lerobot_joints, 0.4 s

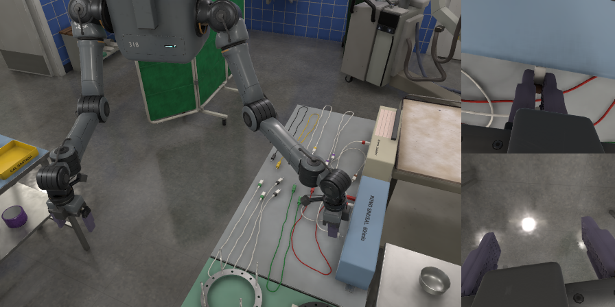R joints 28 -5 -10 67 3 -96 8, 585 -149 101, 0 0 -100, 0 -100 0, 94. L joints 22 21 37 57 17 -81 18, 436 663 52, 3 12 -99, 97 -23 0, 11. Torso joints 592. Base. Camera 1197 503 996, -75 -17 -65, -19 98 -3
{"right_j1.pos": 28.5, "right_j2.pos": -4.9, "right_j3.pos": -9.6, "right_j4.pos": 67.1, "right_j5.pos": 3.2, "right_j6.pos": -96.0, "right_j7.pos": 7.6, "right_grip.pos": 100, "left_j1.pos": 22.3, "left_j2.pos": 20.5, "left_j3.pos": 37.2, "left_j4.pos": 57.5, "left_j5.pos": 16.8, "left_j6.pos": -81.1, "left_j7.pos": 18.2, "left_grip.pos": 12, "t1.pos": 591.6, "forward.pos": 0.0, "left.pos": 0.0, "turn_left.pos": 0.0}

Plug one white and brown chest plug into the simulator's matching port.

{"right_j1.pos": 28.5, "right_j2.pos": -4.9, "right_j3.pos": -9.6, "right_j4.pos": 67.1, "right_j5.pos": 3.2, "right_j6.pos": -96.0, "right_j7.pos": 7.6, "right_grip.pos": 100, "left_j1.pos": 22.3, "left_j2.pos": 20.7, "left_j3.pos": 37.1, "left_j4.pos": 57.2, "left_j5.pos": 16.7, "left_j6.pos": -80.4, "left_j7.pos": 18.1, "left_grip.pos": 0, "t1.pos": 591.6, "forward.pos": -0.1, "left.pos": -0.1, "turn_left.pos": 0.0}
